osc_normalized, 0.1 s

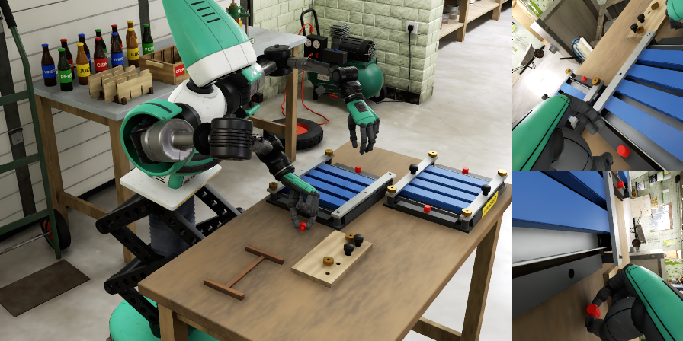R 439 -72 18, 18 -54 -82, 95 31 0, 5, tips 15 33 124, 16 61 125, 7 45 63, -10 42 56, -22 42 51. L 472 282 104, 6 -3 -100, -79 61 -7, 34, tips 15 -22 124, 24 -71 125, 6 -71 125, -10 -40 66, -22 -39 60. Base. Camera 995 -1469 940, -40 80 -45, 90 44 0

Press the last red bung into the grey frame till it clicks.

[0.001, 0.000, 0.029, 0.000, 0.000, 0.000, 1.00, 0.000, 0.007, -0.005, 0.000, 0.000, 0.000, 0.000, 0.000, 0.000, 0.000, 0.000, 0.000, 0.000, 0.000, 0.000, 0.000, 0.000, 0.000, 0.000, 0.000, 0.000, 0.30, 0.000, 0.000, 0.000, 0.000, 0.000, 0.000, 0.000, 0.000, 0.000, 0.000, 0.000, 0.000, 0.000, 0.000, 0.000, 0.000, 0.000, 0.000]
